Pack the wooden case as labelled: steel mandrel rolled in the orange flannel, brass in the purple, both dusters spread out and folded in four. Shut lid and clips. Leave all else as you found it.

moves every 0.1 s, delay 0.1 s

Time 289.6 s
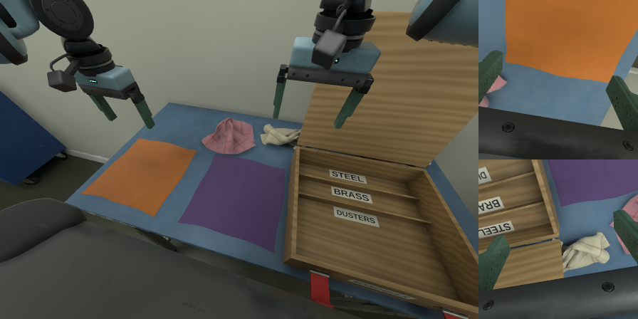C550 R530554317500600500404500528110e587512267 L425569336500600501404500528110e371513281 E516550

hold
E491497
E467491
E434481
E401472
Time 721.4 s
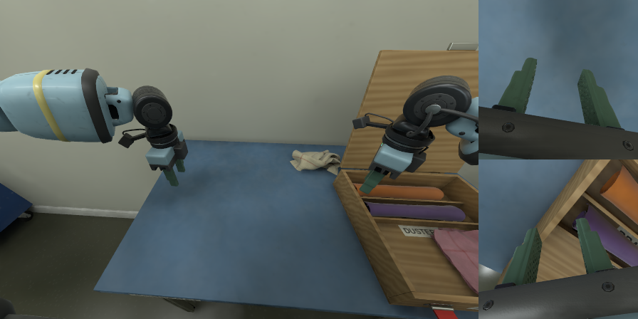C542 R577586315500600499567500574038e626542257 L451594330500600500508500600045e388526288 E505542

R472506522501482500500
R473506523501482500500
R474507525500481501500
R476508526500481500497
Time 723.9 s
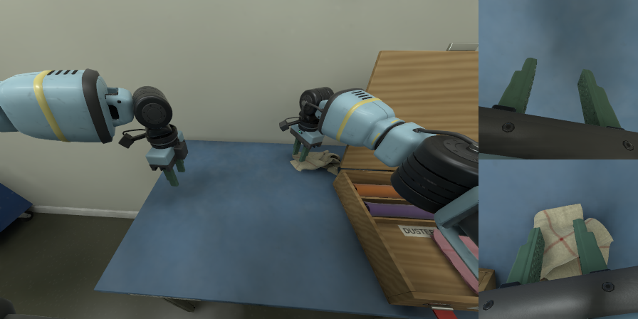C542 R553606365500600500467500594032e575551292 L451594330500600500508500600045e388526288 E505542

R500515500
R500515500
R501514500
R500512500
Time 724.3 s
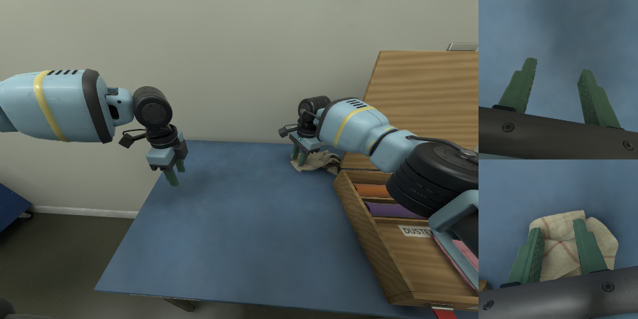C542 R553613365500600500467500594032e574555292 L451594330500600500508500600045e388526288 E505542

R500509500
R500506500
R500504500
R500505500
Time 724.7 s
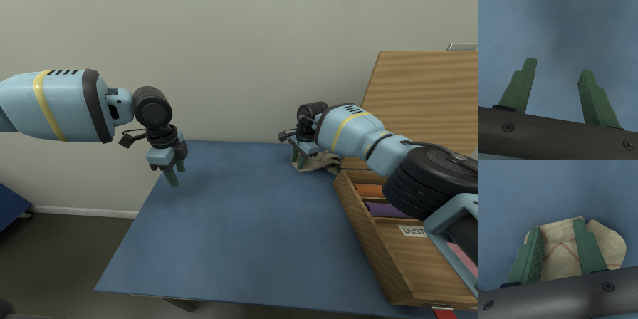C542 R553616365500600500467500594032e574556292 L451594330500600500508500600045e388526288 E505542

R500506500
hold
hold
hold
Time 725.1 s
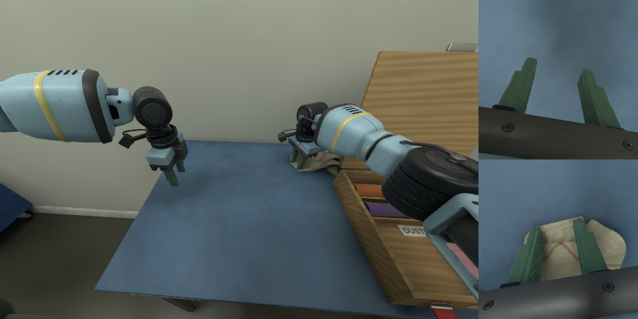C542 R553616366500600501467499594032e574556292 L451594330500600500508500600045e388526288 E505542

R500505500499500500488
R500505500499500500490
R501505499499500500490
R501505499499500500490
hold
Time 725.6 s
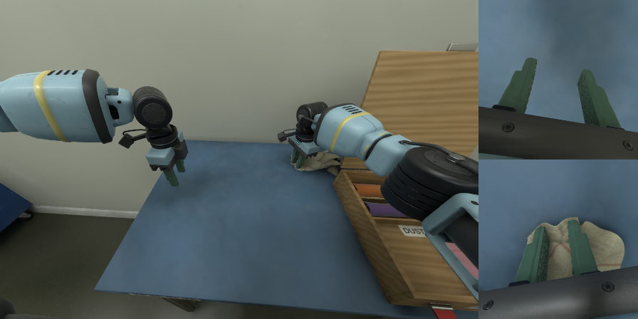C542 R553616366500600500467500594019e574556292 L451594330500600500508500600045e388526288 E505542

R500505499499500500497
hold
R501505499499500500495
hold
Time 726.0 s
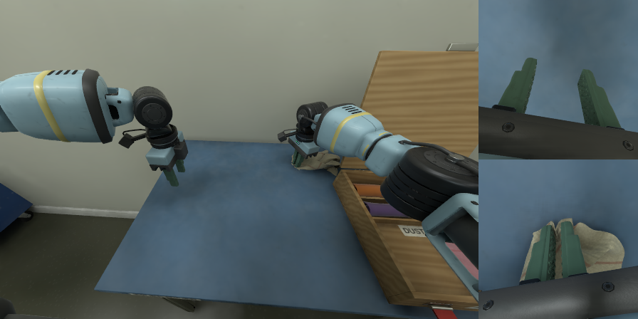C542 R553616366500600500467500594003e573556292 L451594330500600500508500600045e388526288 E505542

hold
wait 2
R500505499500500500490
hold
hold
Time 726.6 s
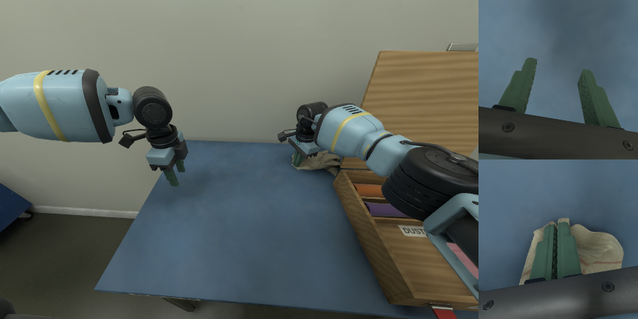C542 R553616366500600501467499594002e574556292 L451594330500600500508500600045e388526288 E505542

R500502499
R500499499
R498495499
R496489499
R494483499500501501500
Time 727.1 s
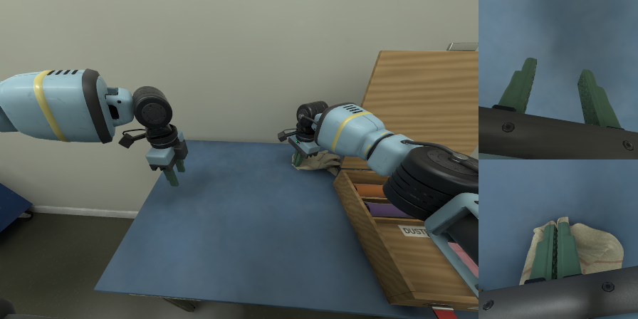C542 R553615365500600500467500594002e574555291 L451594330500600500508500600045e388526288 E505542

R491480499501502501500
R486478499503503501500
R482476498504505502500
R478475496504506503500
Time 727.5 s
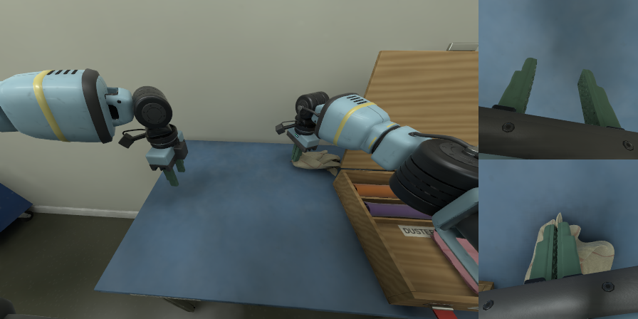C542 R549607365499600503469497595002e575551291 L451594330500600500508500600045e388526288 E505542

R476473495505506503500
R476473496505509504500
R477473497505512506500
R477474497504514507500
